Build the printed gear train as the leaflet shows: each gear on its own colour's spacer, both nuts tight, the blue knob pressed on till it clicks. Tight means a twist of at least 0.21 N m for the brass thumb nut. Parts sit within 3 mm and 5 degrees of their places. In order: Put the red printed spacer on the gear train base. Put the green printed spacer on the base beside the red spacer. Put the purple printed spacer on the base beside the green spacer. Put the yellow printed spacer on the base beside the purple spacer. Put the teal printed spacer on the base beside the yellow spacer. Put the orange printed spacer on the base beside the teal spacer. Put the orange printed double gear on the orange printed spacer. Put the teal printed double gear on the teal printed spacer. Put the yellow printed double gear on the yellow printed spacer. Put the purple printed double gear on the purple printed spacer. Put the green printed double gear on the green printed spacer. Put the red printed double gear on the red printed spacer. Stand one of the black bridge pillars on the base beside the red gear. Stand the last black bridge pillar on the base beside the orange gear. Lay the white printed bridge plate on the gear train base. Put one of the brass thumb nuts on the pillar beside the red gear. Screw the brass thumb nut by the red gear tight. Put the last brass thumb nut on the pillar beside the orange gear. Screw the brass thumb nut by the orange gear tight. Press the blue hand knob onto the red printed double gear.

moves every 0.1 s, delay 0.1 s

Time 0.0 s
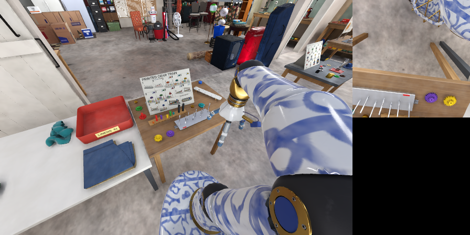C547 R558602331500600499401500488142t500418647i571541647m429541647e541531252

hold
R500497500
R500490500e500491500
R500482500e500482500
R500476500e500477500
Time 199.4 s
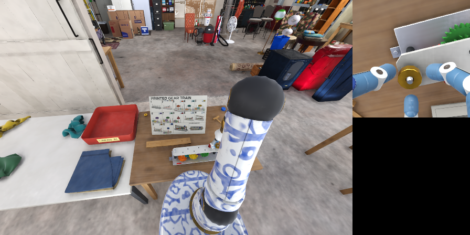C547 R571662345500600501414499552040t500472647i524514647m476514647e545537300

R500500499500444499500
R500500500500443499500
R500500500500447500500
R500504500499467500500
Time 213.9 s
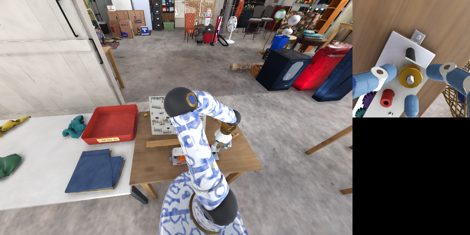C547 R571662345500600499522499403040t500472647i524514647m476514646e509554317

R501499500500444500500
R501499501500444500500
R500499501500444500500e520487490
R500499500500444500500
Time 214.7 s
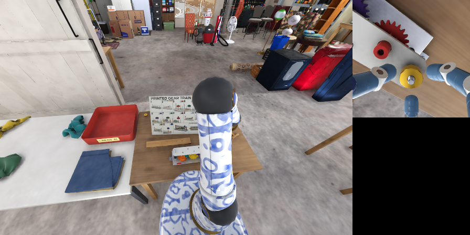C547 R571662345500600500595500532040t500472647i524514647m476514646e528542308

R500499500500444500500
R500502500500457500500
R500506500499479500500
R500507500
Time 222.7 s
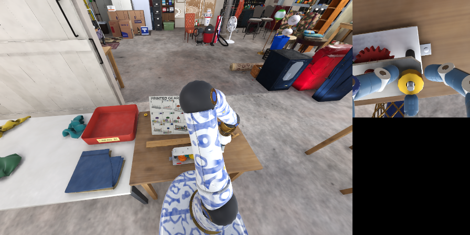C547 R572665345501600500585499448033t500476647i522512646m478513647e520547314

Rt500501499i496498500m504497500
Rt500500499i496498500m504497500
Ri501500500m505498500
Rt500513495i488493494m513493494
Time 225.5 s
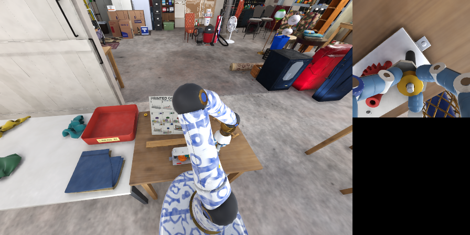C547 R571665345500600500549500413023t500480646i518504645m487514646e515551317

R499499499500505500500t501529483i463495476m524466473
R500499499500505500500
R500499499500505500500
R500500500500500500500t501529483i462496476m524465472
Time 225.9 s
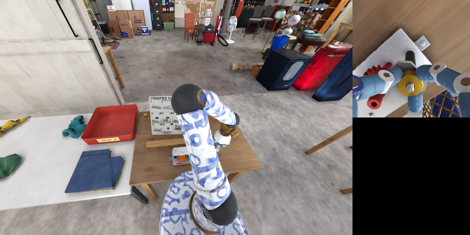C547 R572665345501600500544500410022t500480646i518505645m486514646e515551317

hold
Rt501529483i462497477m524464472
hold
Rt501529483i463497477m524464471
Rt501528484i465495477m525466472
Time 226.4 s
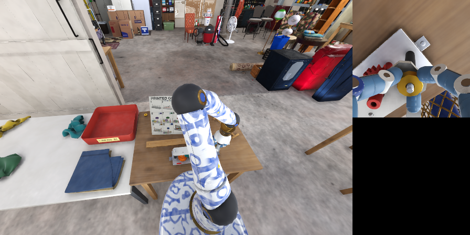C547 R572665345500600500546500411022t500480646i517507645m485512646e515551317

R499499499t501514493i482495491m517485489
Rt500501500i510490503m501502500
R503499501t500498500i524494510m501512502
R504498502t500498500i524495510m499511502
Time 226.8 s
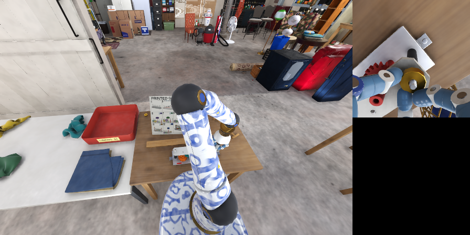C547 R571665345500600500545500411019t500480646i493514635m484501644e515551316

R504496503t500499499i524496509m497505501
R503492503t500499499i524496508m497504500
R502486503t500495499i529497507m493504500
R501480501i520501503m494502500
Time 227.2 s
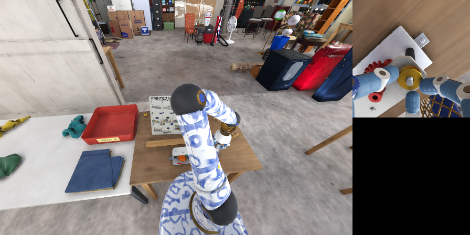C547 R571663345500600500545500410027t500476646i512513644m482513646e514550315

R500482500t500497501i507503502m495501501
R500491500i499502501
Ri496501500
hold
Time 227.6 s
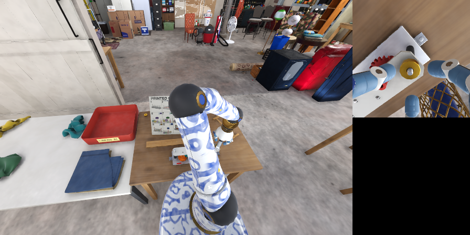C547 R571657345501600500545500411043t500471647i528514647m476515647e513548311

Rm499499500
Rt500496501i502502501m496501501
Rt500483504i514509504m485508504
Rt500469504i531518504m469518504
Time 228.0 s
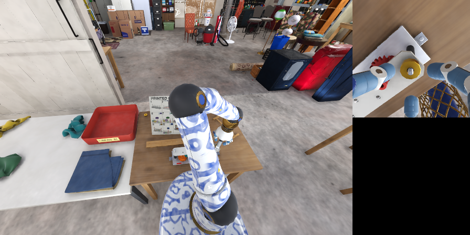C547 R572657345501600500545500411046t500469648i527515648m473516647e513548311

Rt500456499i538522499m462522499
Ri531518495m469518495
Rt500480495m482510495
Rt500491497
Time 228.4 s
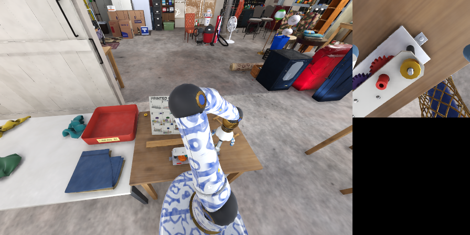C547 R572657345501600500545500411137t500423649i566538648m434538648e513548311

hold
Rt500498500
Rt500501500 B501503500
B503512500
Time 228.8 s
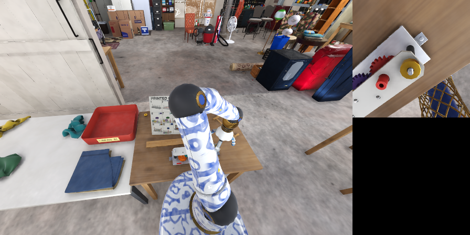C547 R571657345501600500545500411142t500417647i571541646m429541647e513548311

R499500500 B507525500
B510538500
B512546500
B513551500
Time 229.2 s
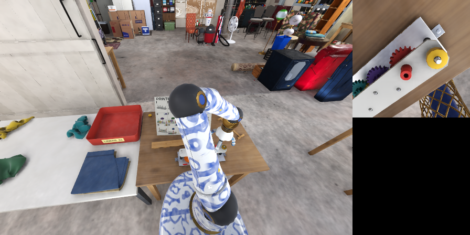C547 R571657345500600500545500411142t500418646i571541646m429541647e516548311

B514552501
B513548501
B510538500
B507526500
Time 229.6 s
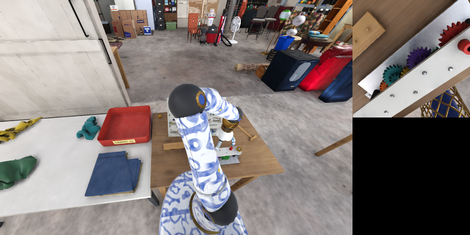C547 R572657345501600500545499411142t500418646i571541646m429541647e516548311

B504513500
hold
hold
hold
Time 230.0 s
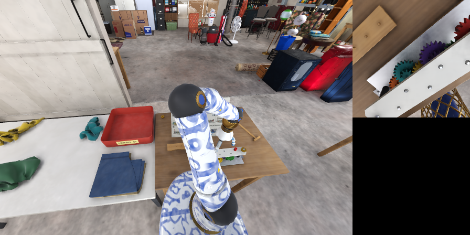C547 R571657345501600500545500411142t500418646i571541646m429541647e513548311

hold
hold
hold
R492496502498485501500t500506500i495497500m505498500
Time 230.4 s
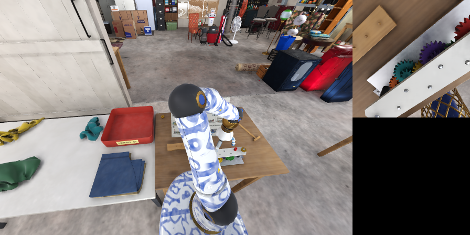C547 R571657345501600500545500411142t500418646i571541646m429541647e513548311

R481494506497469501500t500511500i490494500m509495500
R466498510496463501500t500512500i490494500m510494500
R453505513495463501500t500509500i490494500m510494500
R444509516495463501500t500506500i490494500m510494500
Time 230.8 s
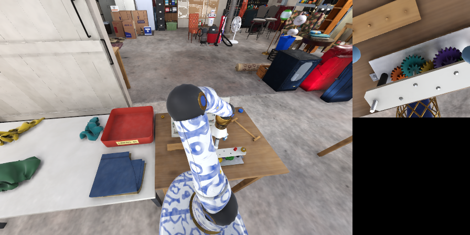C547 R561656348500600495578497437123t500431647i560535647m439535647e512546307

R439509517496463500500t500505500i490494500m510494500
R438509516496463500500t500505500i490494500m510494500
R437510516496463499500t500506500i490494500m510494500e475511495
R438510517496463499500t500508500i490494500m510494500e474514497
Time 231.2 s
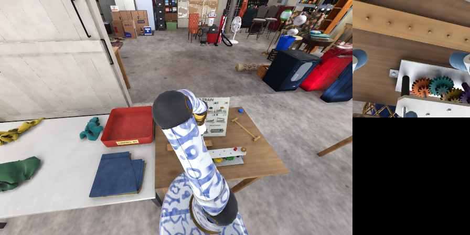C547 R536660355506599489599493488099t500438647i548527647m452528647e504548304

R437510517496463498500t500509500i490494497m510494498
R437510517497463498500t500509500i489494493m510494494
R437510516498463498500t500509500i489494489m510494490
R438509516498464497500t500508500i489494489m511494488
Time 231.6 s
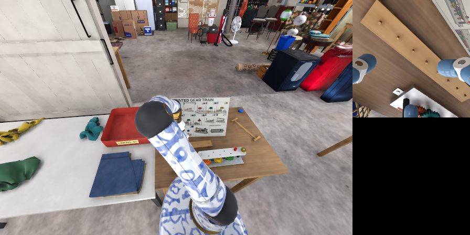C547 R509664362516598490590490543071t500449647i534519642m465520643e493555302

R439509518499464497500t500511494i491495493m510495492
R442511525499463497500t500512490i491495497m509495496
R449512534500463496500t500512487i491495499m508495499
R461512546501463496500t500511491i489494499m510494499
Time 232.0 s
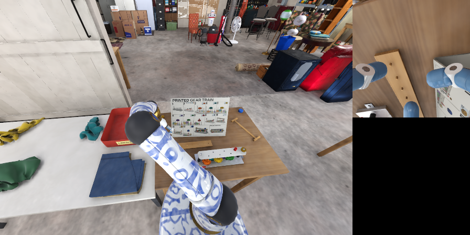C547 R484669371525597498554488583043t500464639i522513633m477513633e483564303

R474511555501463497500t500508496i489494500m511494500e494534526
R486510561502463497500t500507499i495497500m509495500e502532530
R494510563503463497500t500505500i495497500m505497500e509529532
R498509564504463497500t500505500m503498500
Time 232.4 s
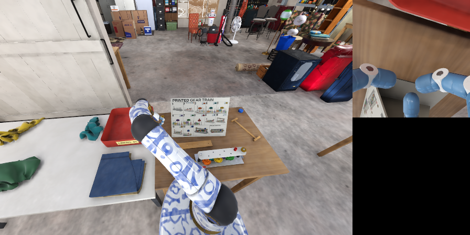C547 R473673394528595513501486599019t500475633i512507633m488507633e480579314

R500509565504462498500t500507500i498499500
R501511565505462498500t500511500
R502512563506463498500t500503499i497498498m503498498
R504513556506463499500t500506495i490494492m510494492
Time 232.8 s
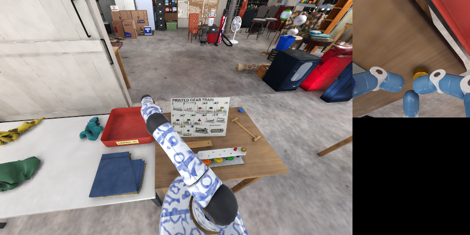C547 R472678421520593531449483584009t500484633i510506633m490505633e487592329

R506513547506462500500t500504500i501500500m500501500
R508512533506462500500t500504499i497499498m503499498
R508511521506465500500t500506497i492497494m508497494
R506506511504478501500t500499501i502502501m498502501
